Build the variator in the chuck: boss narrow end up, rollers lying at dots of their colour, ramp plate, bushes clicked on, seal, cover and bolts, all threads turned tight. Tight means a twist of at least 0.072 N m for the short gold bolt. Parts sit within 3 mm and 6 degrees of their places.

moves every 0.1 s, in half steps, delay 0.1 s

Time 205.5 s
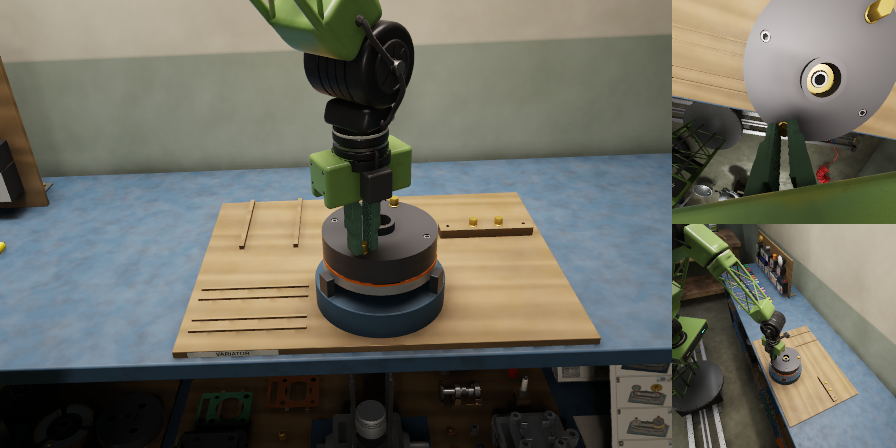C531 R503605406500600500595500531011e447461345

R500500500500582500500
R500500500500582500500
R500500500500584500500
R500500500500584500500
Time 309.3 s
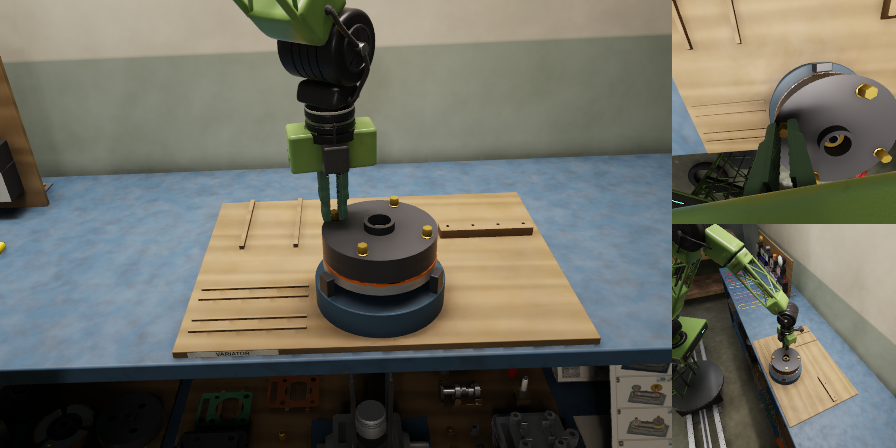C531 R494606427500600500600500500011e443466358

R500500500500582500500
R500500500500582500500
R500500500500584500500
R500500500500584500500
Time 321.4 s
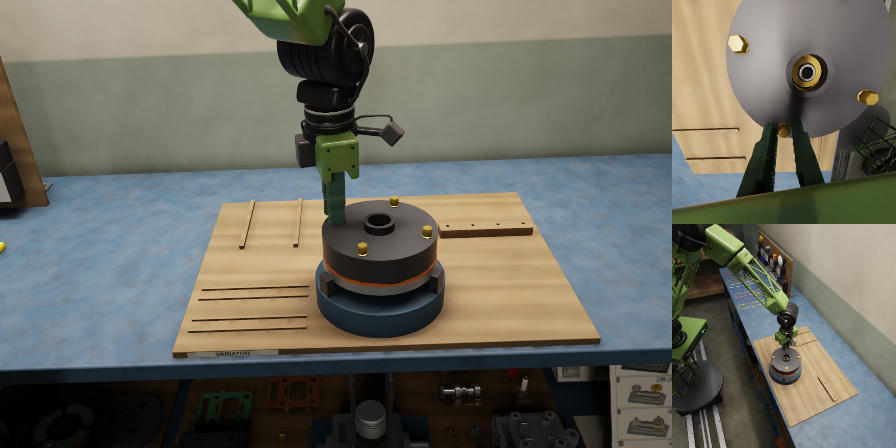C531 R494606427500600500537500407019e443466358

R500500500500416500500
R500500500500416500500
R500500500500418500500
R500500500500418500500
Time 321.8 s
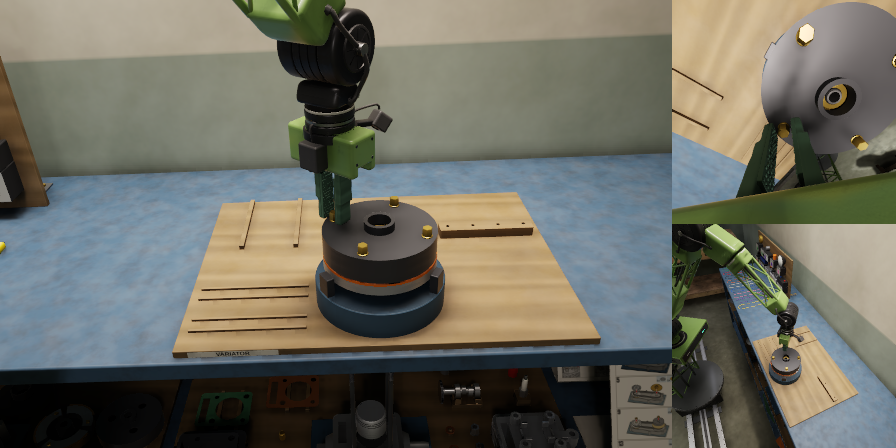C531 R494606427500600500580500439019e443466358

R500500500500418500500
R500500500500416500500
R500500500500416500500
R500500500500418500500
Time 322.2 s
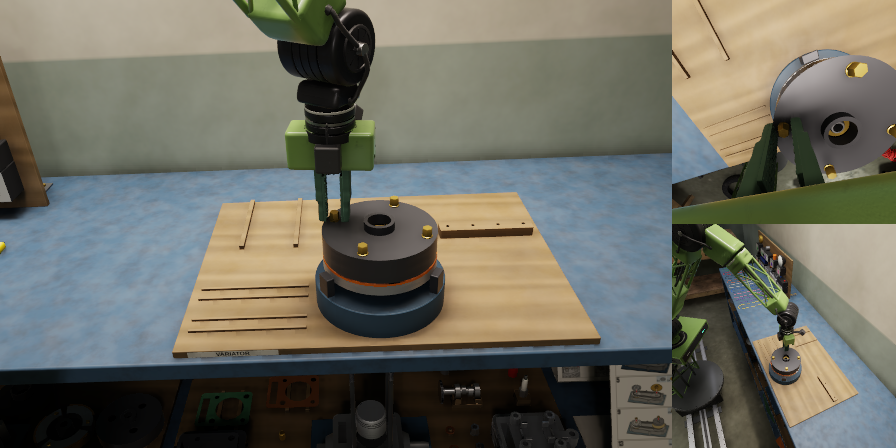C531 R494606427500600500600500497019e443466358

R500500500500418500500
R500500500500416500500
R500500500500416500500
R500500500500418500500
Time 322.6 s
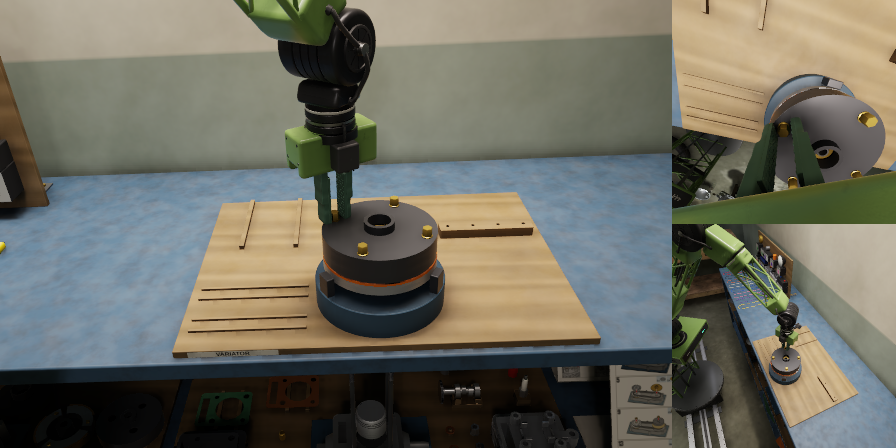C531 R494606428500600500583500555019e443466358

R500500500500418500500
R500500500500416500500
R500500500500416500500
R500500500500426500500
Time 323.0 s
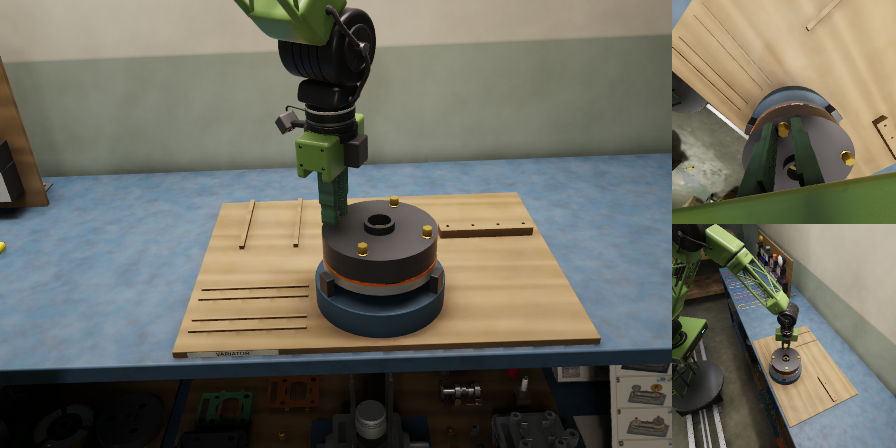C531 R494606427500600500536500593019e443466358

R500500500500438500500
R500500500500458500500
R500500500500480500500
hold
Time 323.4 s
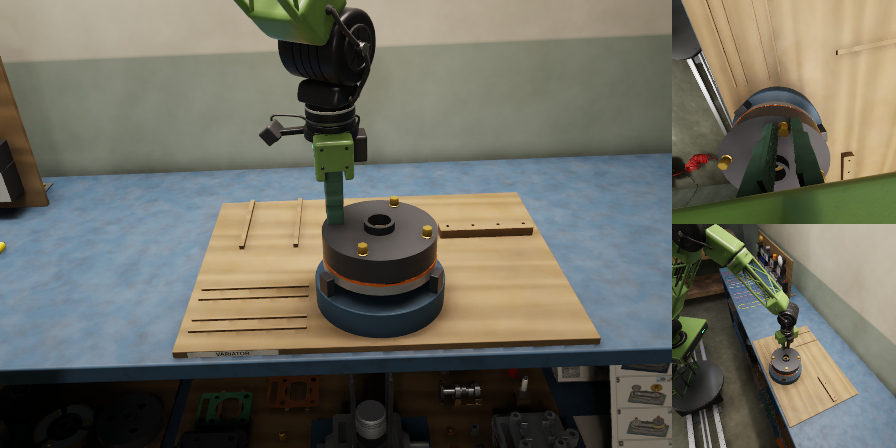C531 R494606427500600500491500600019e443466358

hold
R500500500500504500488
R500500500500510500500
R500500500500524500500
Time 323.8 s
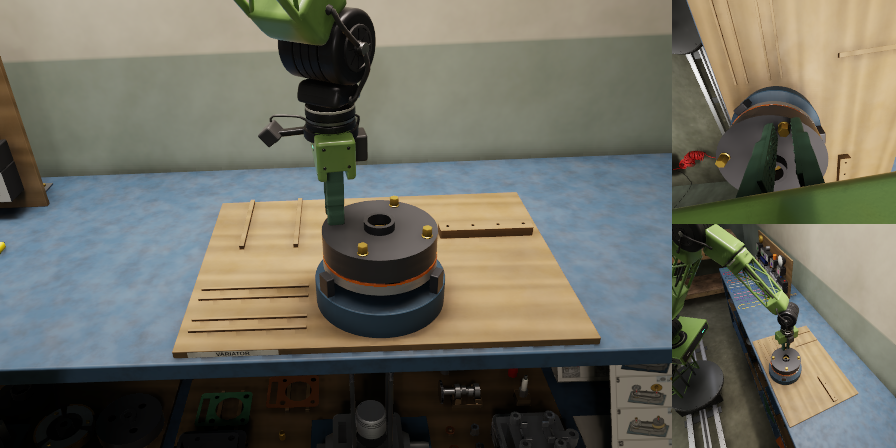C531 R494606427500600500489500599019e443466358

R500500500500540500500
R500500500501558498500
R500500500501574498500
R500500500500582500500
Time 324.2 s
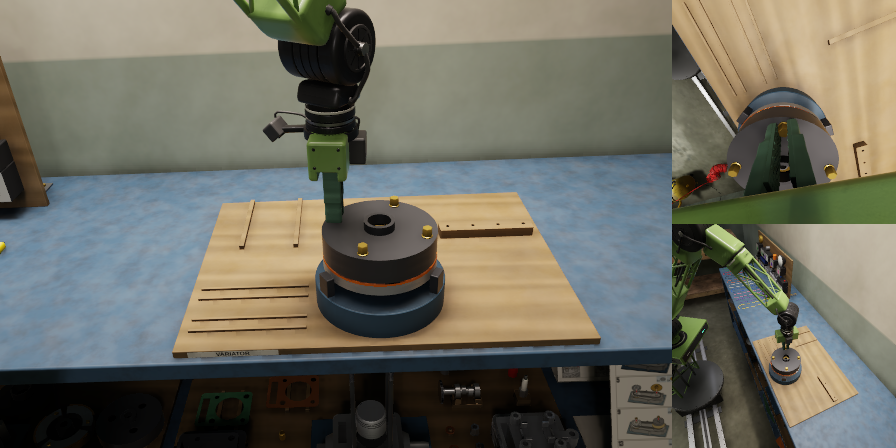C531 R494606427500600500517500598011e443466358

R500500500500582500500
R500500500500582500500
R499500502500584500500
R499500502500584500500
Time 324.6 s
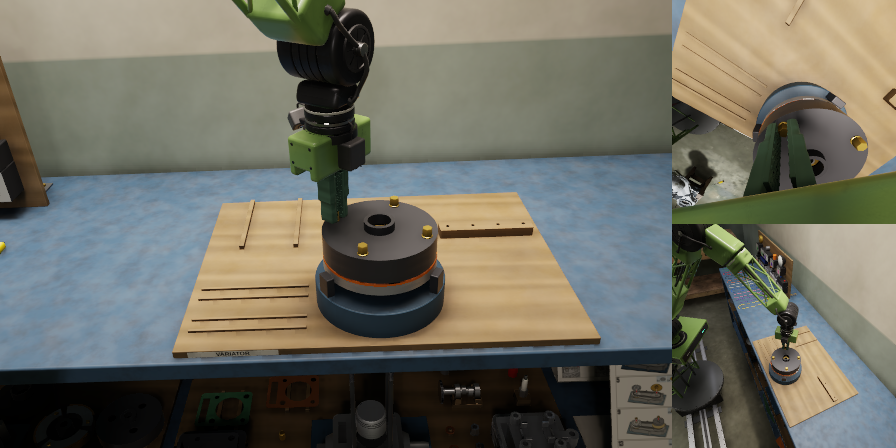C531 R494606427500600500571500571011e443466358

R500500500500582500500
R500500500500582500500
R500500500500582500500
R499500502500582500500
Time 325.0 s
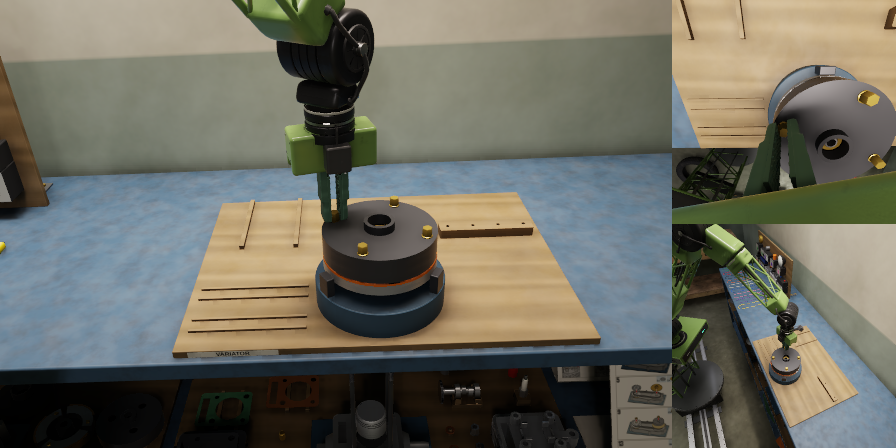C531 R494606427500600500599500516011e443466358

R500500500500582500500
R500500500500584500500
R502500501500584500500
R502500501500582500500
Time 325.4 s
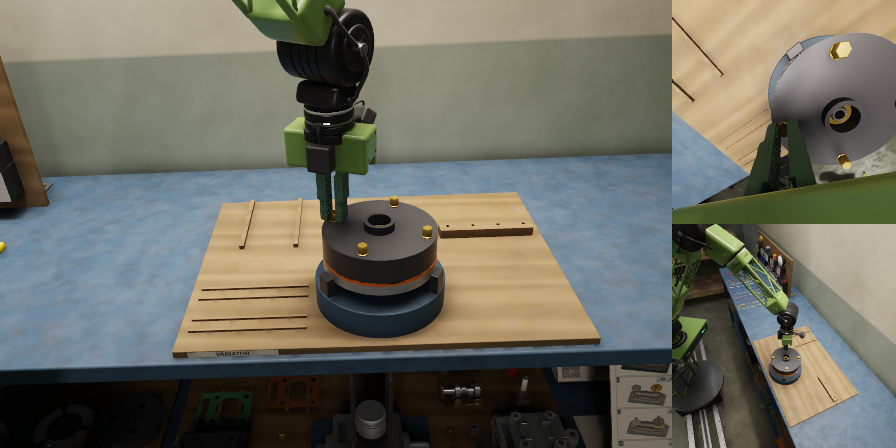C531 R494606427500600500590500456011e443466358

R502500501500582500500
R502500501500582500500
R502500501500582500500
R502500501500584500500
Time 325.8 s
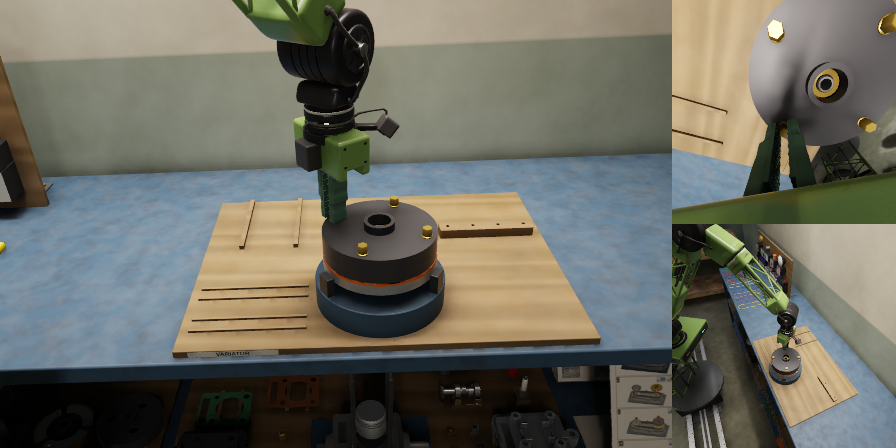C531 R494606427500600500542500409011e443466358

R502500501500584500500
R502500501500582500500
R502500501500582500500
R501500498500582500500
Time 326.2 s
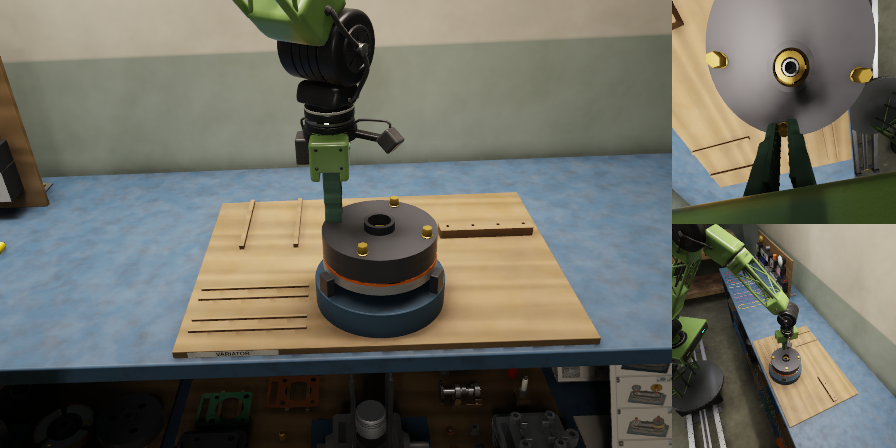C531 R494606428500600500489500401011e443466358

R501500498498584499500
R501500498498582499500
R500500500500570500504
R500500500500556500500
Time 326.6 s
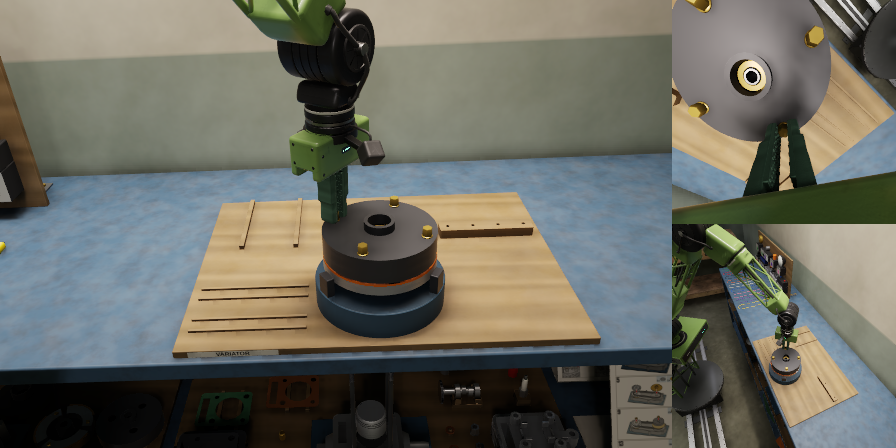C531 R494606427500600500434500425011e443466358

R500500500500534500500
hold
hold
hold
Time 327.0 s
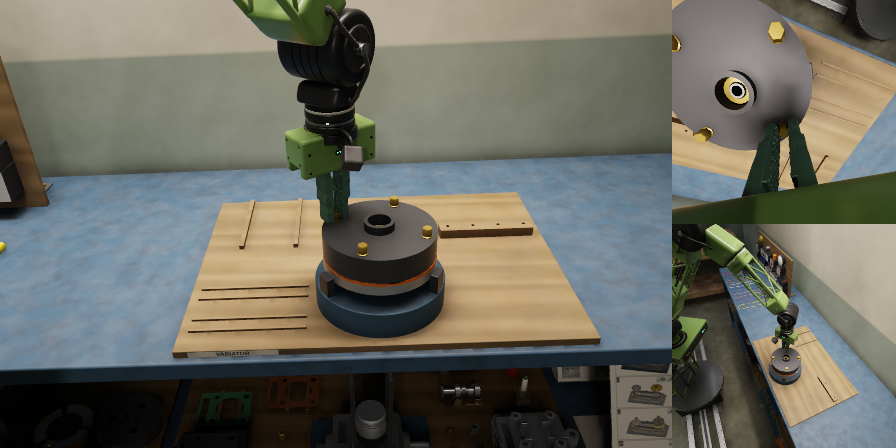C531 R494606427500600500417500445012e443466358

hold
R500500500500500500510
hold
hold
hold
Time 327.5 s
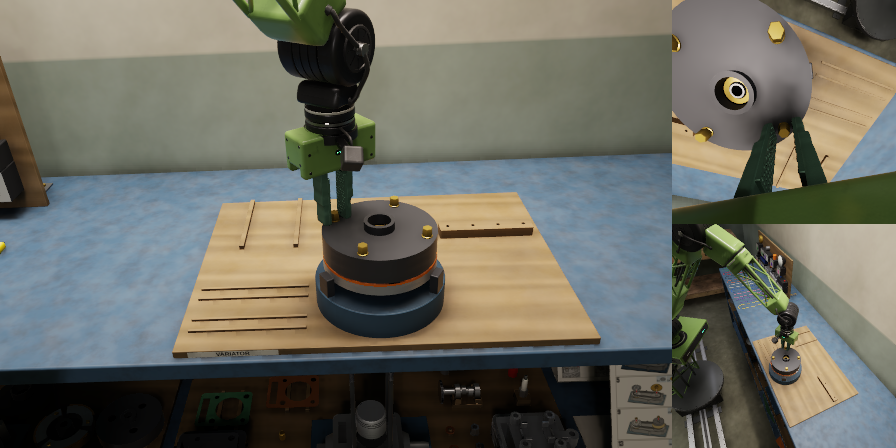C531 R494606427500600500417500445022e443466358

R500494500
R500480500
R496454495500500500521
R489428487
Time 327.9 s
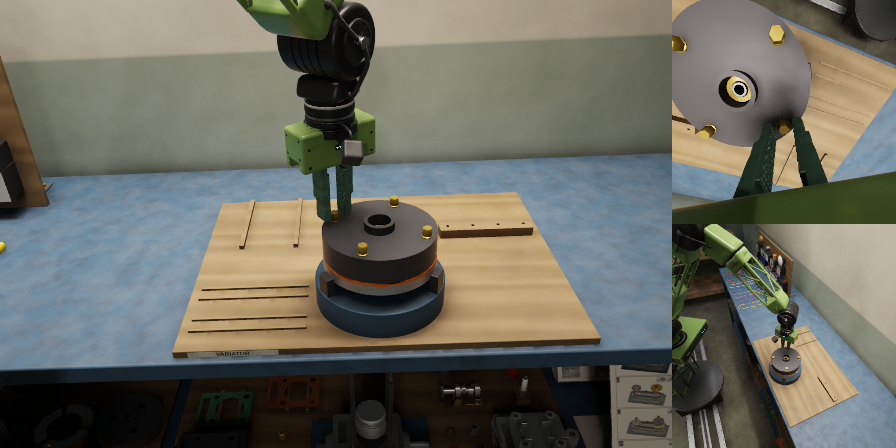C531 R494603427500600500417500445022e442465357

R481412474500500500536
R472410463
R468418455
R467432454
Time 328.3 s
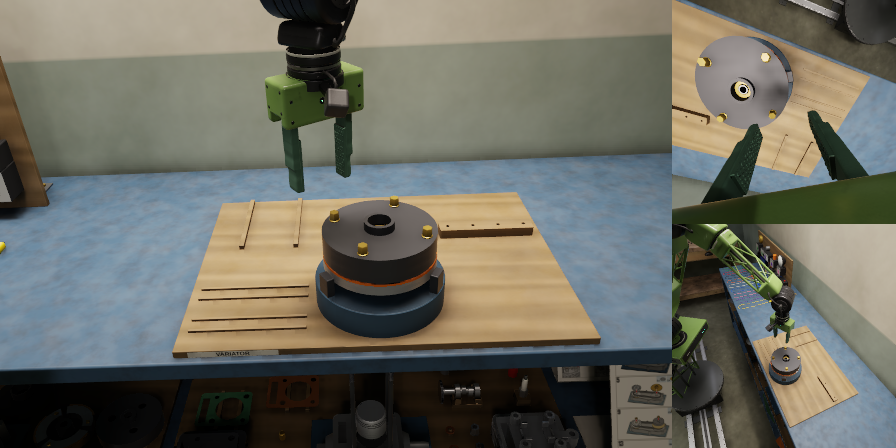C531 R490585421500600500417500445060e434457346

R471454462
R480476473
R489492485
hold
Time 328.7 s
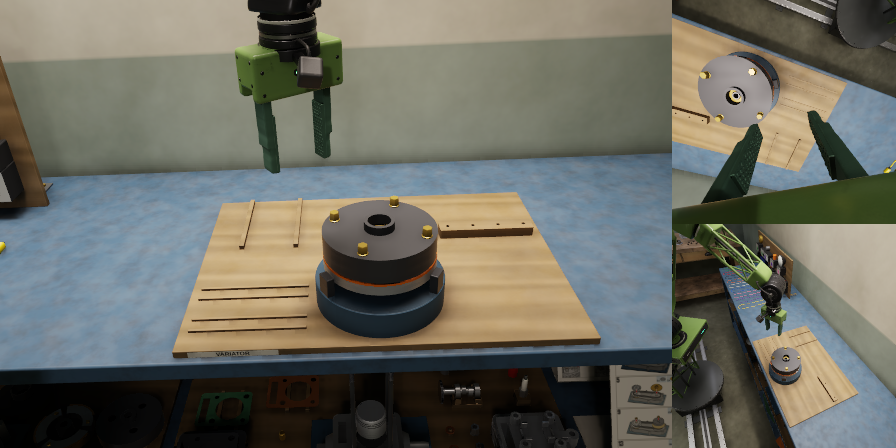C531 R484576414500600500417500445060e427451336

R498500499
hold
hold
hold
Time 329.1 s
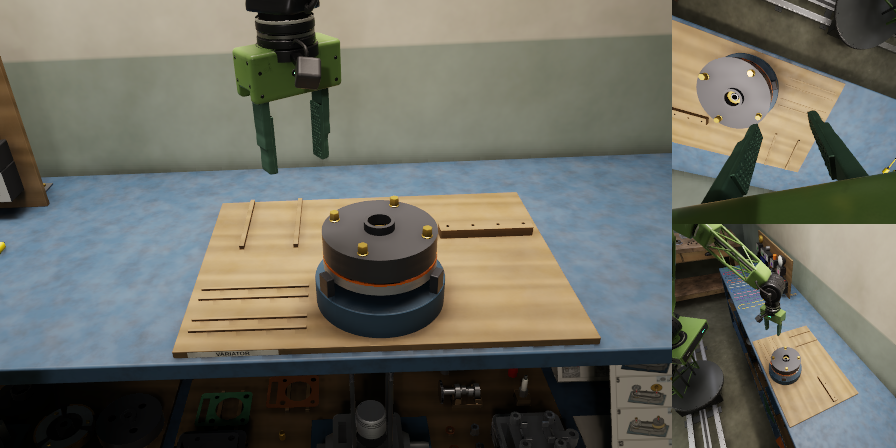C531 R484576413500600500417500445060e426450335

hold
hold
hold
hold
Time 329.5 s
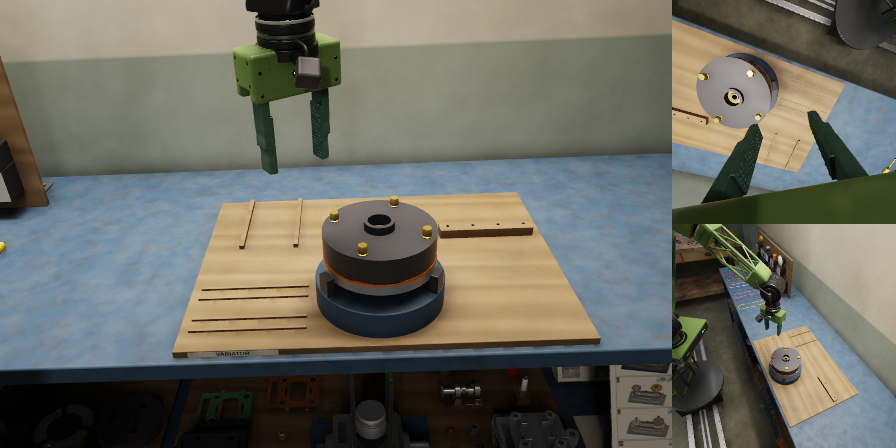C531 R484576413500600500417500445060e426450335

done
